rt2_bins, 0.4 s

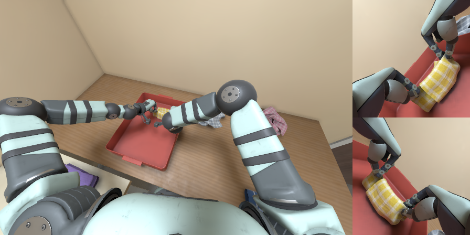R 530 65 75, 32 13 -94, 95 -5 31, 0, tips 13 29 106, 21 42 105, 7 42 105, -8 36 47. L 557 173 76, 26 -19 -95, -88 36 -31, 0, tips 10 -33 104, 18 -33 102, 5 -44 105, -9 -36 47. Base. Head 5 55. Camera 127 8 637, 57 5 -82, 9 -100 0

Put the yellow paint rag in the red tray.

0 123 129 122 128 126 126 255 128 128 128 128 128 128 128 128 128 128 128 128 123 129 123 128 125 128 255 128 128 128 128 128 128 128 128 128 128 128 128 128 128 128 128 128
